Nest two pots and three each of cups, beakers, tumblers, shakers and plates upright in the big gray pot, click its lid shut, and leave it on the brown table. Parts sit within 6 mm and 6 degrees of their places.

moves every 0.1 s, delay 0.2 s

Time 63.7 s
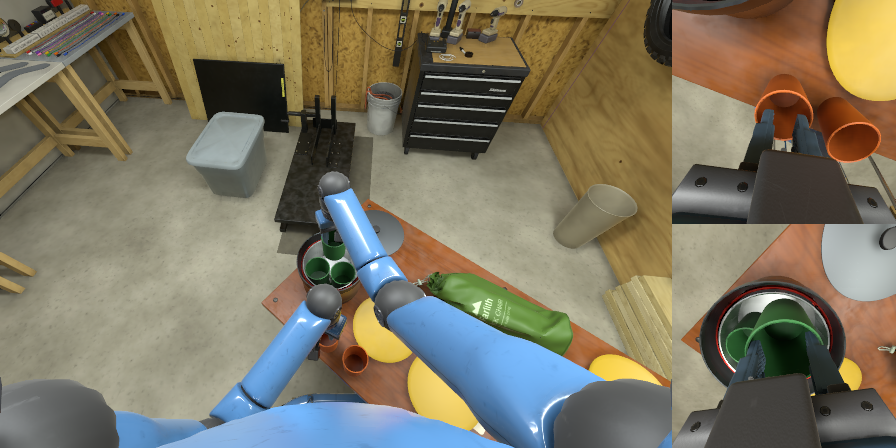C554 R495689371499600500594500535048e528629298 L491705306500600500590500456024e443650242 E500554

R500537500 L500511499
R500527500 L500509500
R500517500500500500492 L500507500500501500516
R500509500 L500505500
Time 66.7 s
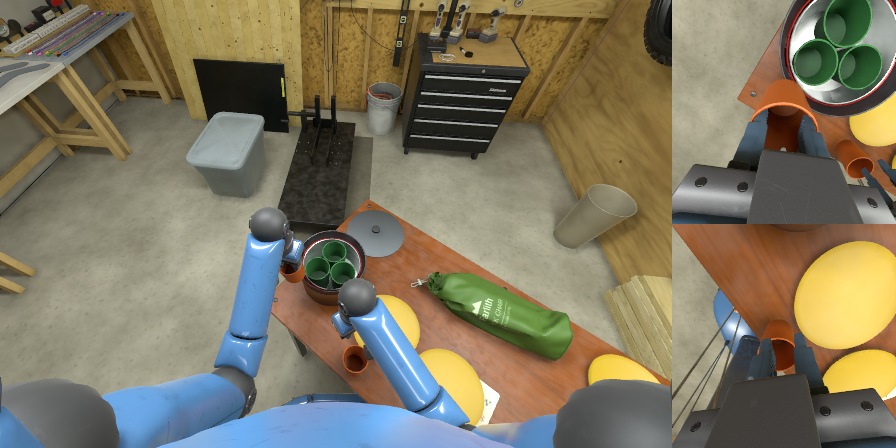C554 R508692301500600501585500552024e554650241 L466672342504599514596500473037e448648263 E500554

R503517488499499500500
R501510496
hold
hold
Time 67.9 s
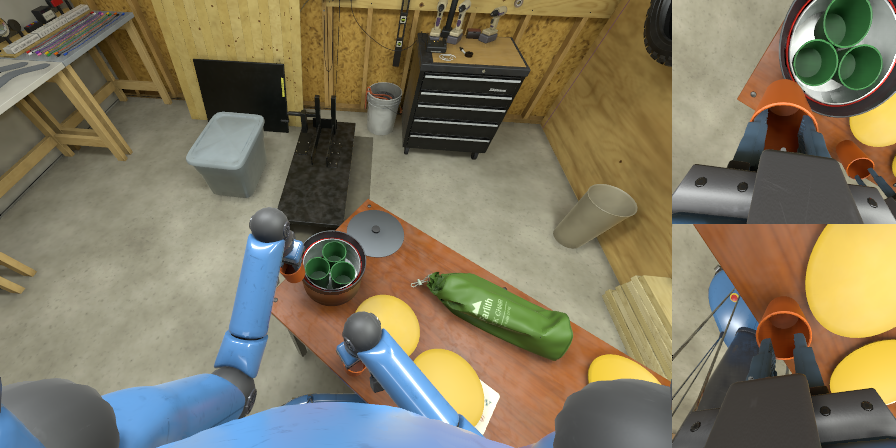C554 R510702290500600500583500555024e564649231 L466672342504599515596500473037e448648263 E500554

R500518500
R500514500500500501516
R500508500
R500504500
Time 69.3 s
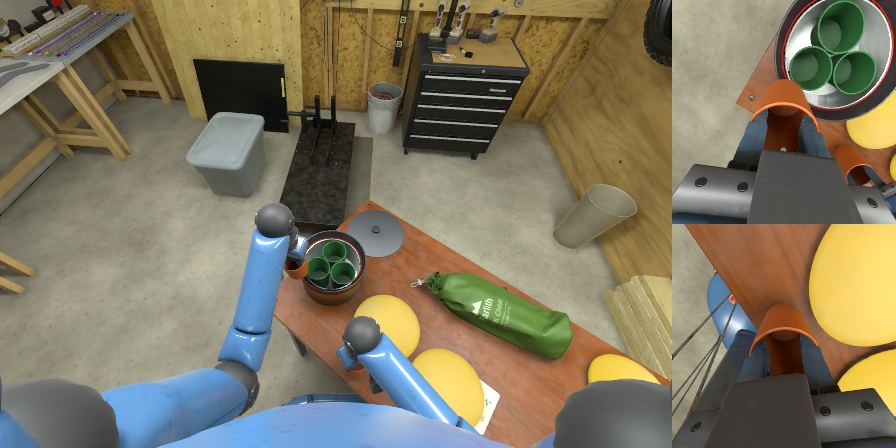C554 R510707291499600500583500555037e564649231 L469671346503599515596501472037e449647266 E500554

R502462539505503502500 L543501542492506503500
R502459549506503503500 L540503540493506503500
R502458553506503503500 L534504534496506502500
R502461549506503503500 L524505523498504500500
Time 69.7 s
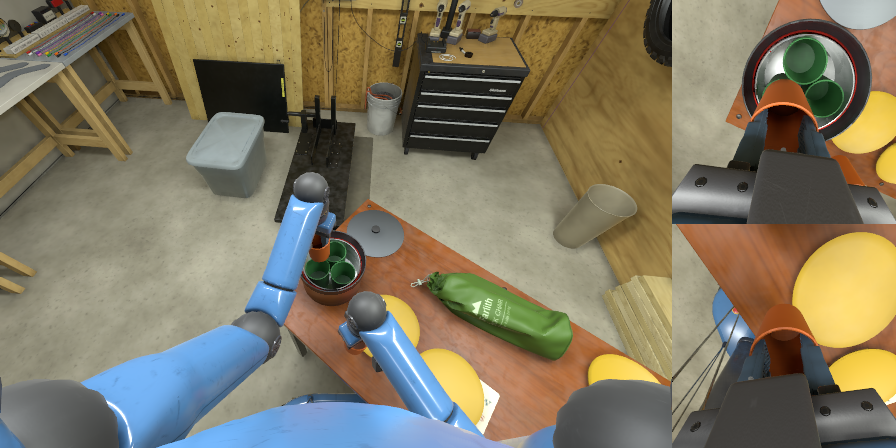C554 R511688306496600507585500553037e556650237 L488672364500600503593501462037e461635290 E500554

R502466542505503503500 L514505513499502500500
R501475529504502502500 L505503505
R500485517503501501500
R501493507 L500500499
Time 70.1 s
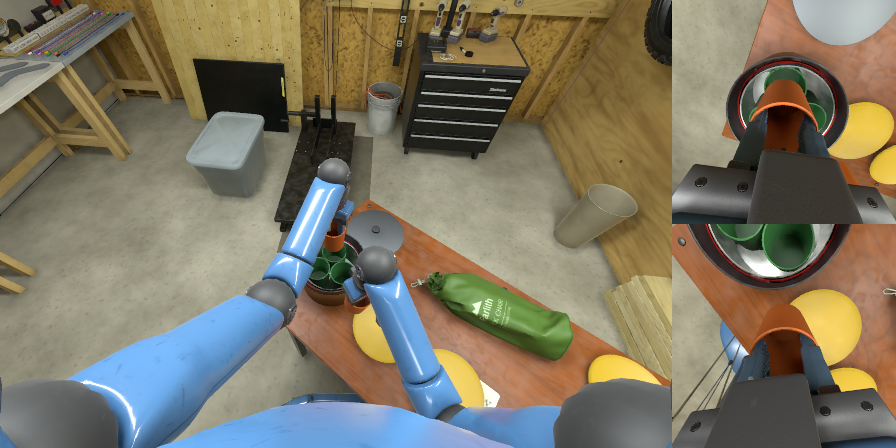C554 R512674324492599514587500549037e548650251 L495674372499600500591501459037e466628298 E500554

hold
R500500500
hold
hold
hold
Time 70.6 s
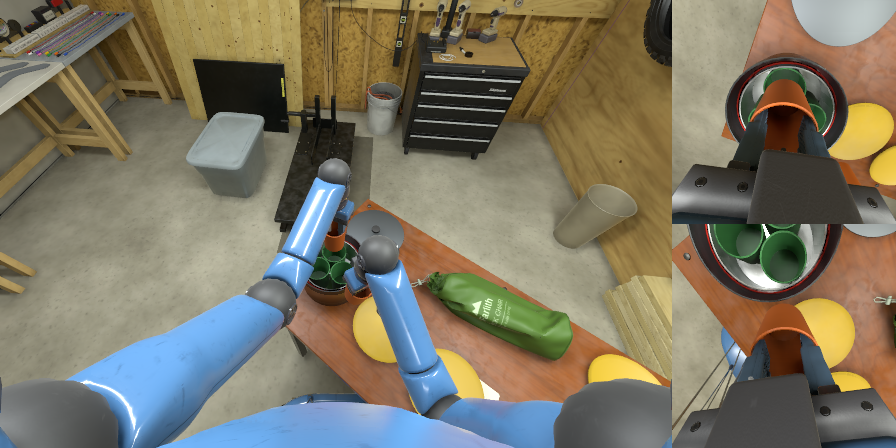C554 R512672327492598516587500549037e547650253 L495674372499600501591501459037e466629298 E500554

L500506500
L500514500
L499525499
L499535499500500499500
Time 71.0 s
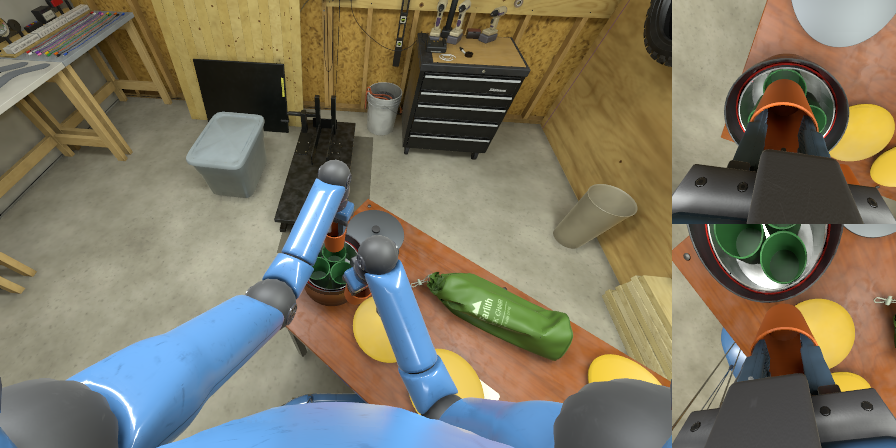C554 R512672327492598516587500549037e548650253 L495677372499600501591501459037e466629298 E500554

L500540499
L500541500
L500539499
L500535499
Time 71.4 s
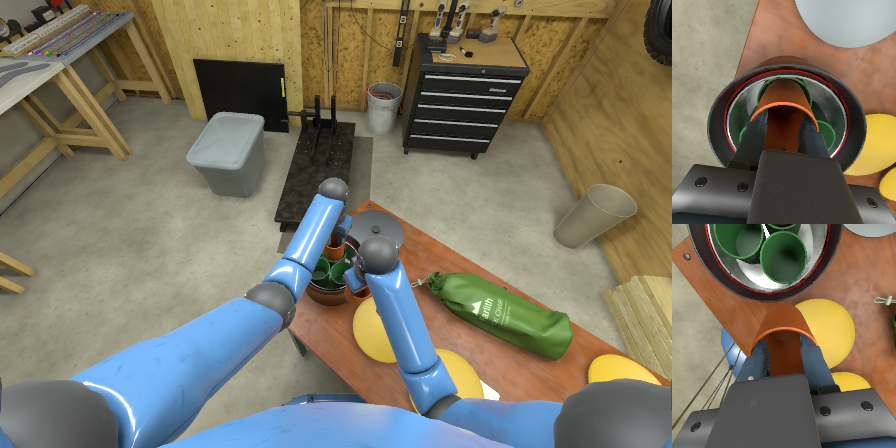C554 R512672327492598516587500549037e548650253 L495694372500600501591500459037e466629297 E500554

L500526499
L500516499500500500492
L500508500
L500504501
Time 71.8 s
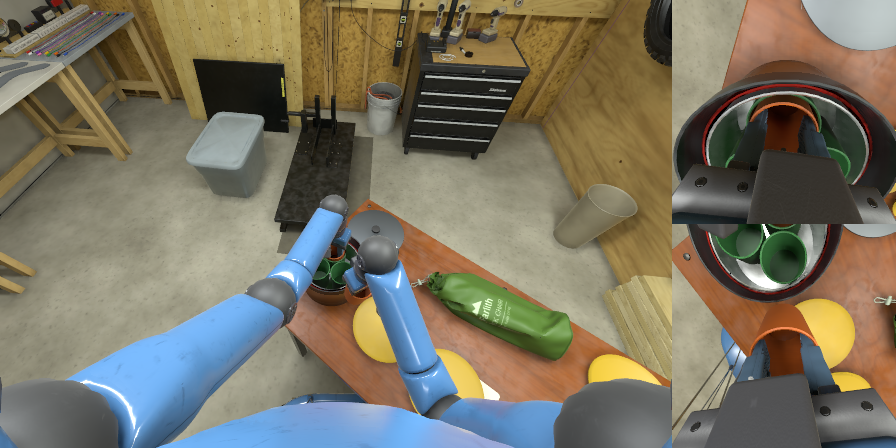C554 R512672327492598516587500549037e547650253 L495706371500600500591500459037e466628298 E500554

hold
hold
hold
hold
hold
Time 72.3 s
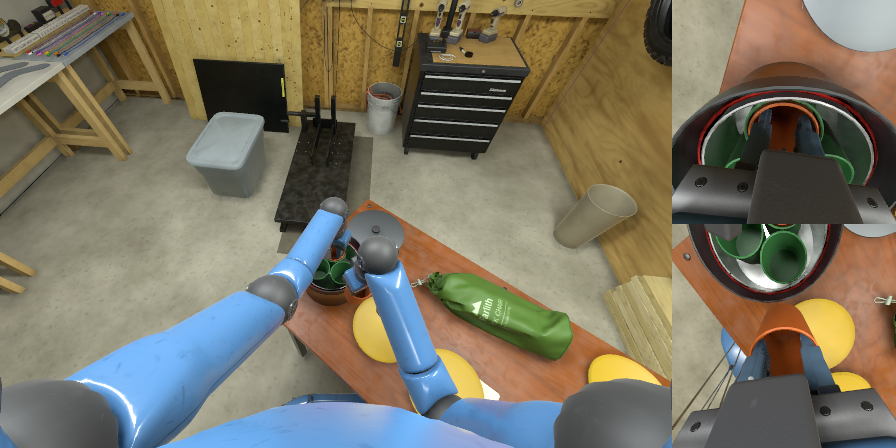C554 R512672327492598516587500549037e548650253 L495707371500600500591500459029e467627300 E500554

hold
L500492499500500500495
L500483499
L500474500
R499499500 L497469499500500500488
R495496504501500500500 L483474496500497500500
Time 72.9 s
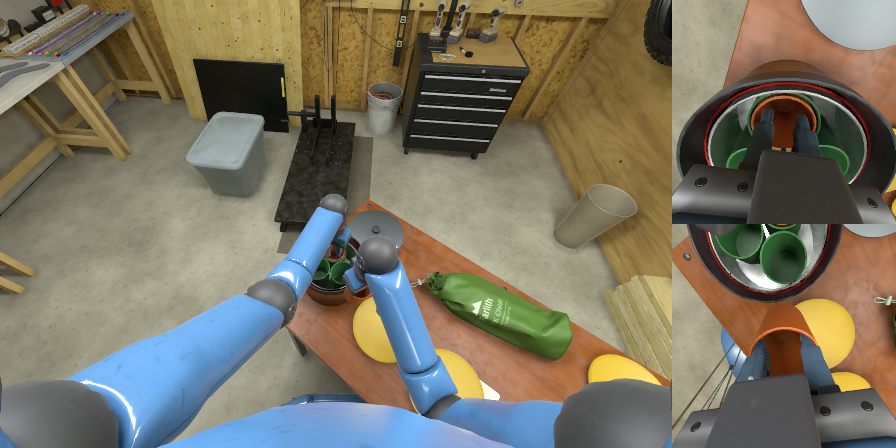C554 R512672327492598516587500549037e548650253 L495702371500600501591500459024e466628298 E500554

R489494511501499500500 L466482493500493500500
R478495522500498499500 L449487491499489500500
R468498531498497498500 L437489489499487500500
R460500539495496497500 L432491488500486500500
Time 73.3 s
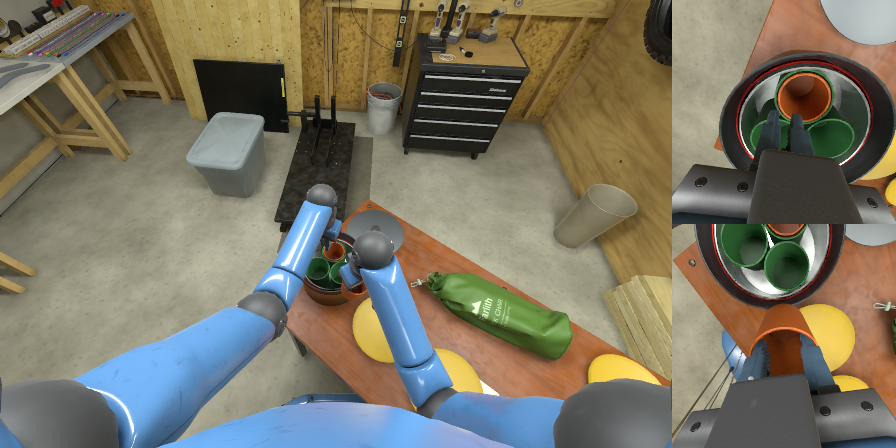C554 R508671330492598516587499550037e545650256 L485692369500600501594500465013e461633294 E500554

R457502542492495496500 L432492487500486501500
R460503540492496495500 L438495488499486501500
R466504534493497496500 L447500490499488500500
R477505523496497498500 L463505492499492500500
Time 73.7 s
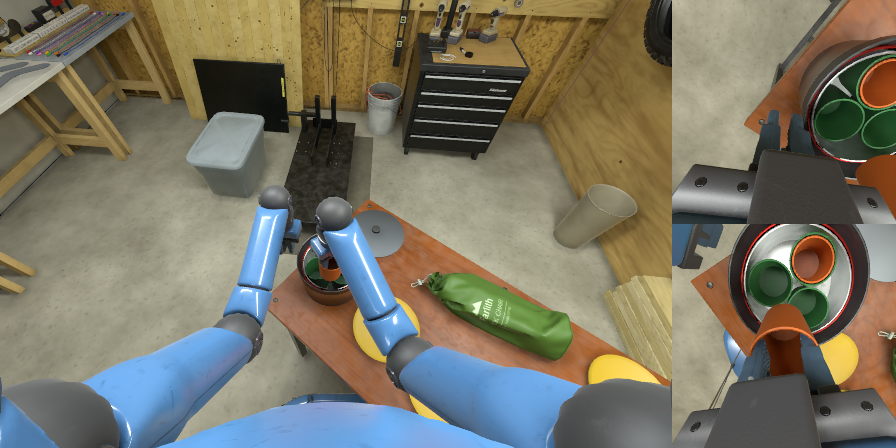C554 R491671347497600507583499555037e534643276 L457688364500600501599500485013e450640285 E500554

R487506513 L480508495500496501500
R495504505500499500500 L493505497
L499501499
hold
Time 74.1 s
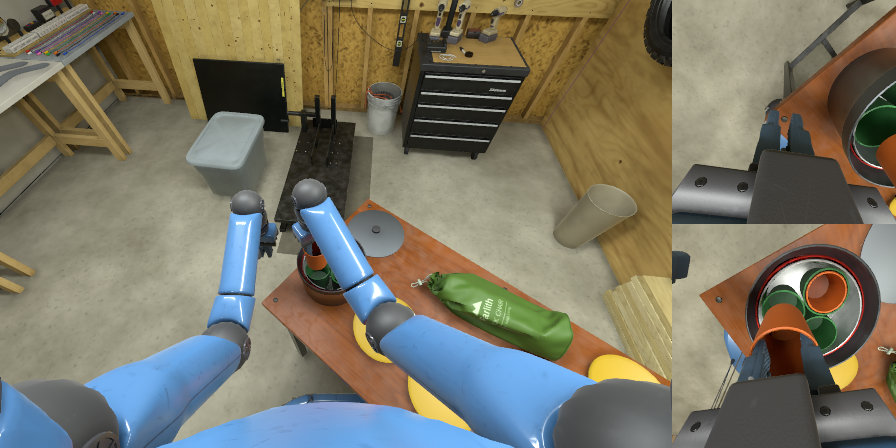C554 R482674356500600501582499558037e524634289 L443690361500600501600500496013e444642281 E500554

hold
hold
R500506500
R500514500
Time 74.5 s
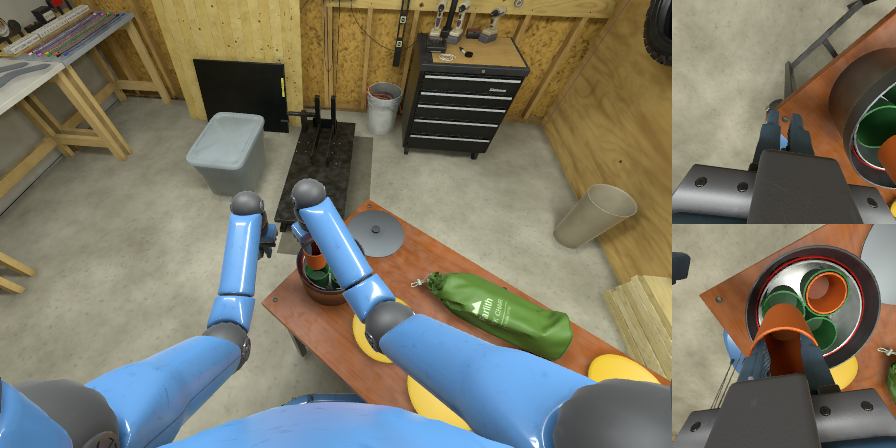C554 R482674356500600501581499558037e523633289 L443690361500600501600500496013e444642281 E500554

R501526500
R501535500
R501540500
R500541500
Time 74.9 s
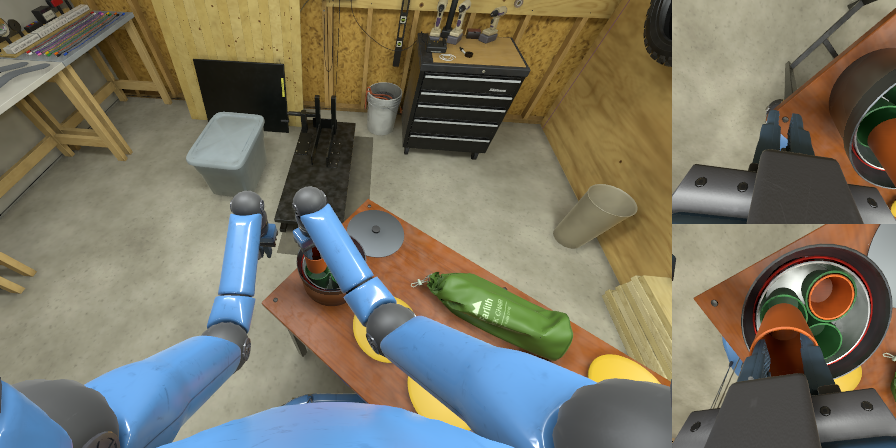C554 R482683356500600501581499558037e524634289 L443690361500600501600500496013e444642281 E500554

R500540499
R500536498
R500526499
R500516499500500501492
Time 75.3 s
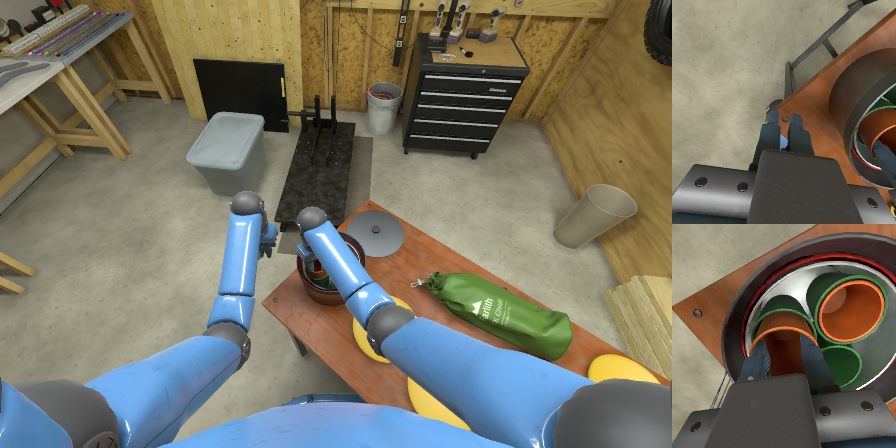C554 R482701356500600501581499558037e524634288 L443690361500600501600500496013e444642281 E500554

R500508500
R500504500
R500501500
hold
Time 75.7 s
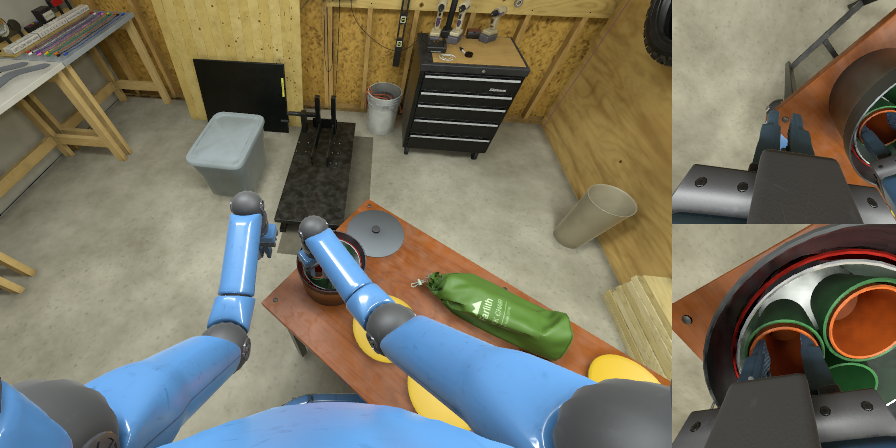C554 R482707356499600501581500558034e524634289 L443690361500600501600501496013e444642281 E500554

hold
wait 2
R500493500500501500495
R500485500
R500476499
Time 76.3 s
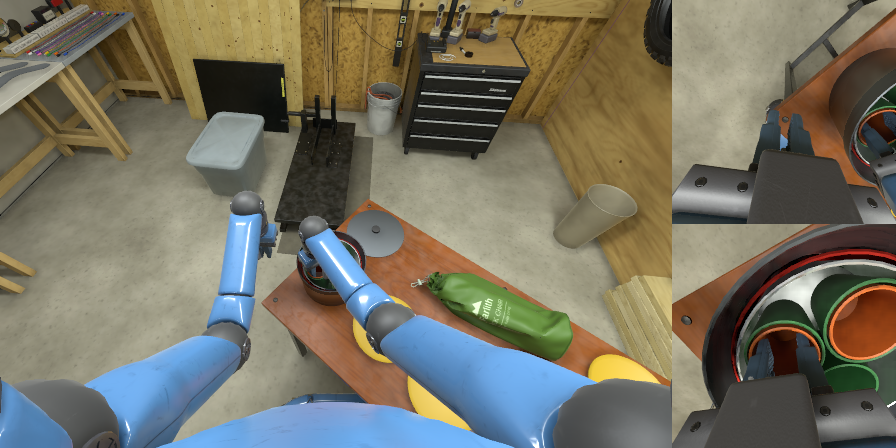C554 R482707356499600501581500558029e524634288 L443690361500600501600500496013e444642281 E500554

R501470497
R502471489500502499500
R503477478499504499500
R504483467499506500500
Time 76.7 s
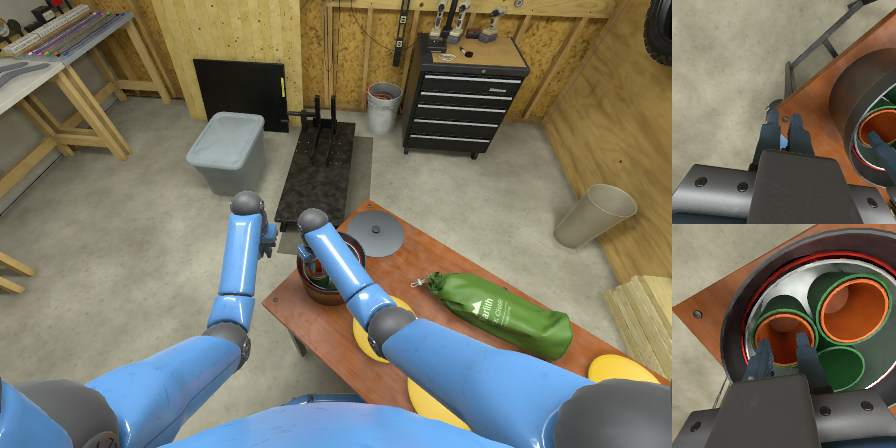C554 R482696355499600501582500557029e525636285 L443690361500600501600500496013e444642281 E500554

R504487462499507500500
R504495470499506500500
R502501482
R501503492499501500500
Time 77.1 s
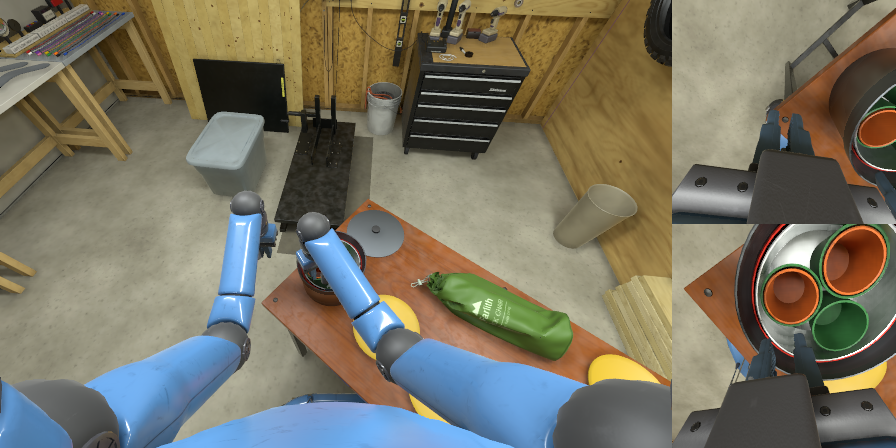C554 R484690343500600501586500550024e529641277 L443690361500600501600500496013e444642281 E500554

hold
hold
hold
hold
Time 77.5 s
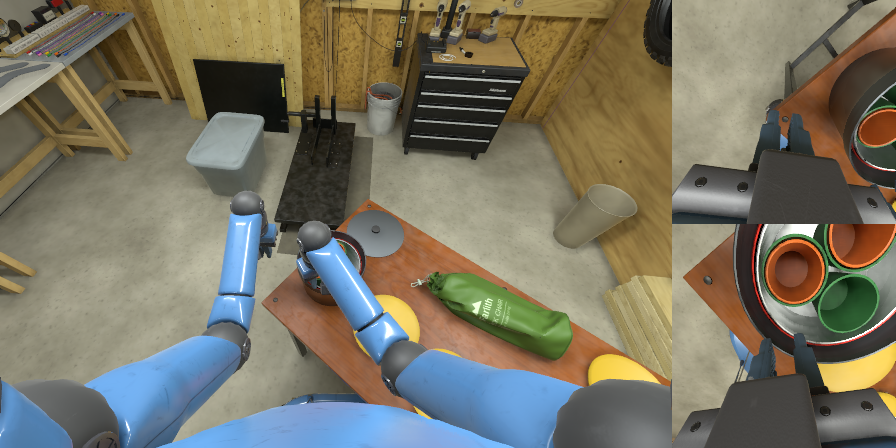C554 R484690338499600500588501548024e531643274 L443690361500600501600500496013e444642281 E500554

B497497495
B491493487
L501499499 B484488478
B478483469
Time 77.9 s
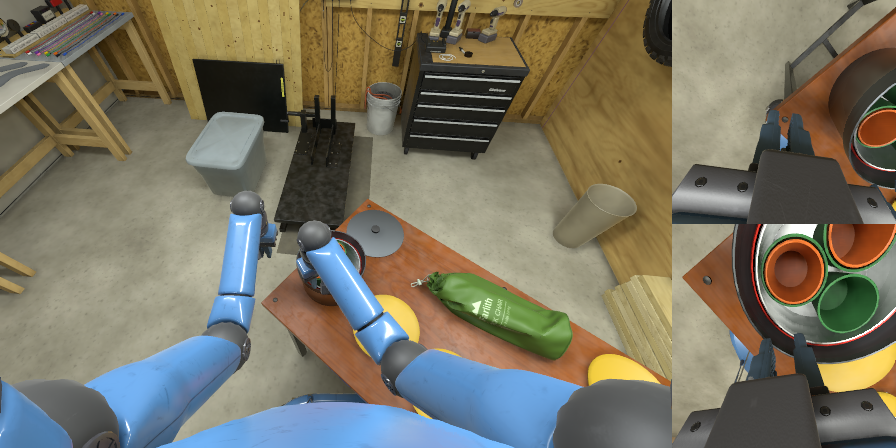C554 R485690338500600500588500548024e531643274 L443690361500600501600500496013e444642281 E500554

B472478461
B467475454
B463473448
B459470443
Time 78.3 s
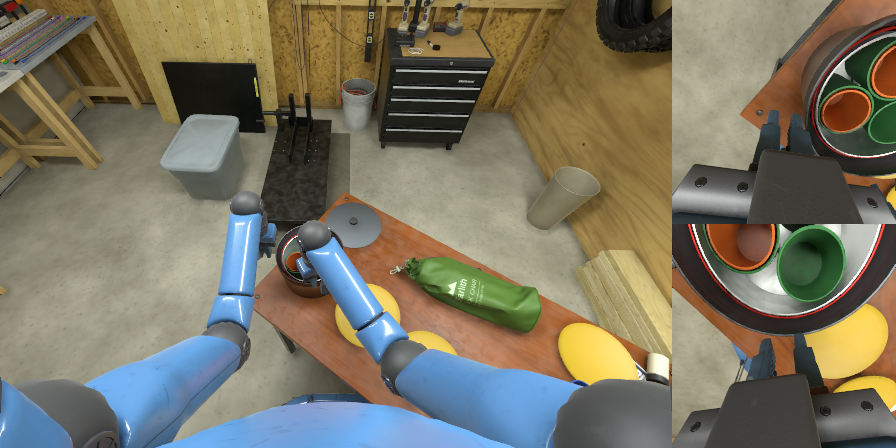C554 R485690338500600500588500548024e531643273 L443690361500600501600500496013e444642280 E500554

B456468439
R500499498 B454467435
B453466434
B453466435
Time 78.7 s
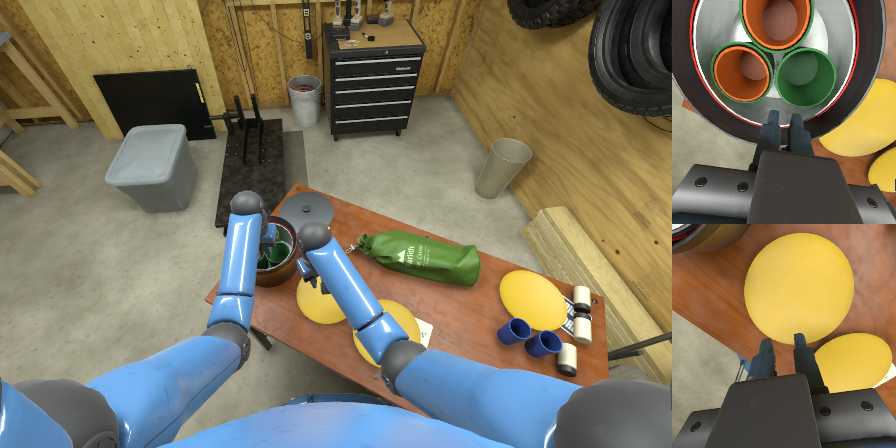C554 R485690338500600500588501548024e531643273 L443690361500600501600500496013e444642280 E500554

B454467436
B456468438
B460470443
B464473449
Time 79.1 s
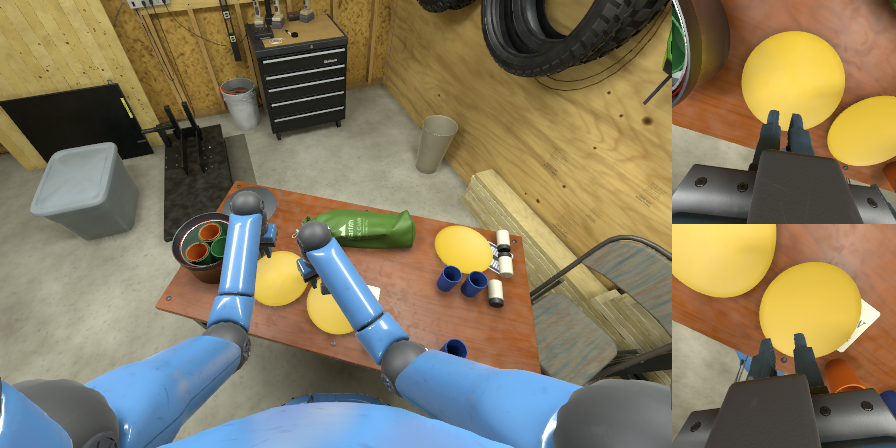C554 R484690338499600500588501548024e530643274 L442690361499600501600501496013e443642281 E500554

B468476454
B473480461
B479484470
B485488479
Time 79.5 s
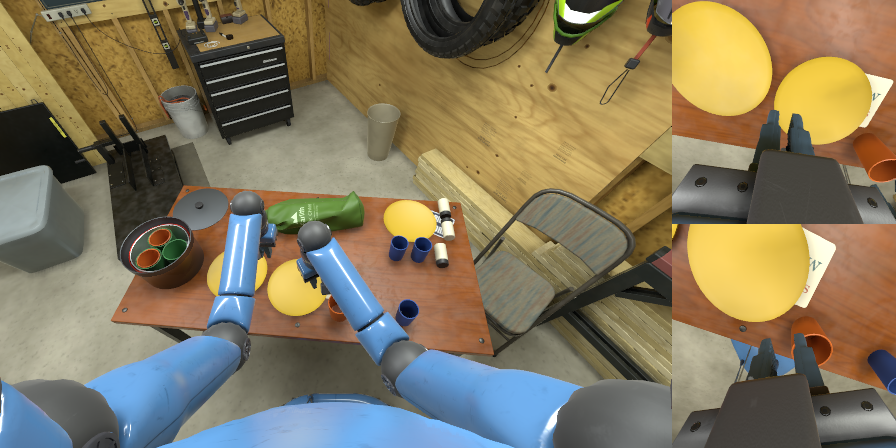C554 R484690338499600500588501548024e530643274 L442690361499600501600501496013e443642282 E500554

B492493488
hold
hold
hold
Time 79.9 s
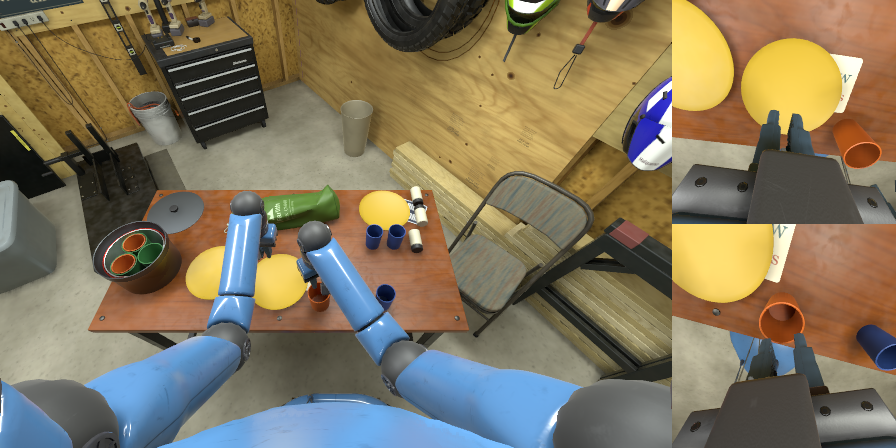C554 R484690339499600500588501548024e530643275 L442690361499600501600501496013e443642282 E500554

hold
hold
hold
hold
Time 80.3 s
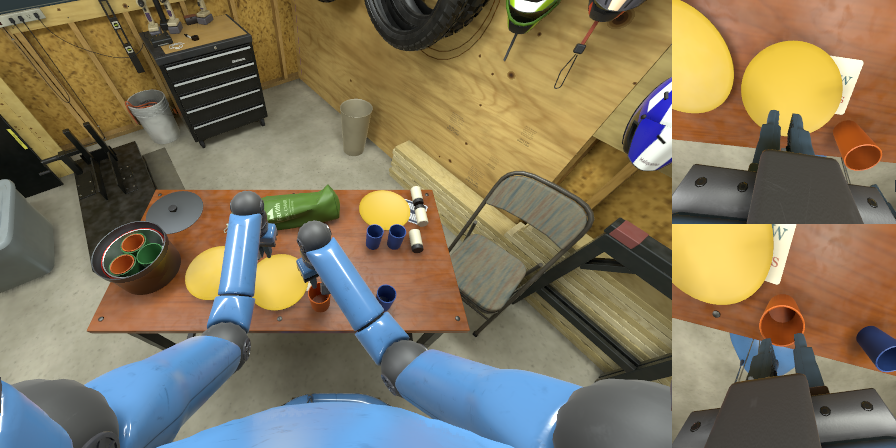C554 R485690338500600500588500548024e531643273 L443690361500600501600500496013e444642280 E500554

hold
hold
R499506500
R499514498
